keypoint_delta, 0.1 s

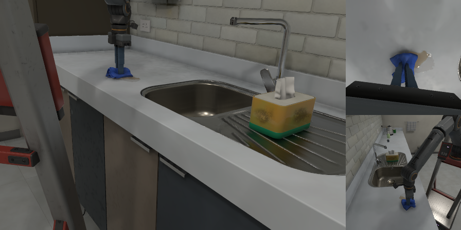R -226 307 1379, 0 100 0, 61 0 -79, 10. Camera 1193, 2 35 94, 100 -5 0

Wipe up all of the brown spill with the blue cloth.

R492503516502500498496500506
